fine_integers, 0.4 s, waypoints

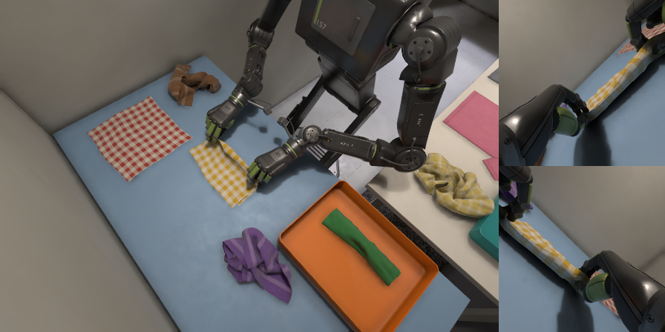R 467 -97 32, 54 0 -84, 83 18 53, 0, tips 16 41 122, 24 55 125, 6 55 125, -10 43 56, -22 42 51. L 458 104 32, 53 0 -85, -84 17 -52, 0, tips 16 -44 121, 24 -56 124, 6 -56 124, -10 -43 56, -22 -42 51. Base. Camera 745 349 830, -34 -32 -88, -76 65 5
46670,-9672,3191,17028,20493,4990,0,1632,4140,12250,2378,5461,12487,578,5503,12472,-1005,4323,5582,-2185,4163,5095,45823,10447,3165,-17171,20461,-4883,0,1569,-4369,12146,2354,-5645,12423,589,-5550,12357,-1003,-4330,5581,-2196,-4200,5077,0,0,0

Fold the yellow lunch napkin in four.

46794,-9741,3100,17026,20493,4992,27,1632,5040,11950,2203,4809,12265,578,5003,12172,-1005,4322,5682,-2126,4093,5118,45779,10436,3157,-17168,20461,-4883,0,1669,-4969,11946,2254,-5245,12323,588,-5250,12257,-1003,-4330,5681,-2196,-4200,5177,2,-3,-1
